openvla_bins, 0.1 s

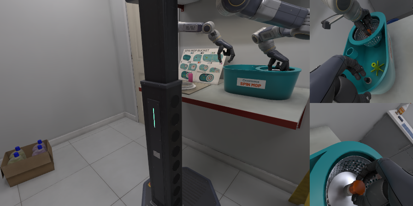R 692 -164 931, 1 94 35, 87 17 -47, 27, tips 16 24 125, 24 66 126, 6 64 125, -10 43 56, -22 42 51. L 456 -277 1060, 6 94 35, -96 -4 28, 35, tips 15 -22 124, 24 -72 125, 6 -72 125, -10 -40 66, -21 -39 60. Base. Camera 1203, -6 -94 -35

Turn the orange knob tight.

128 128 128 128 125 127 71 128 124 129 128 130 128 128 130 128 128 128 128 128 128 128 128 128 128 128 128 128 95 128 128 128 128 128 128 128 128 128 128 128 128 128 128 128 128 128 128
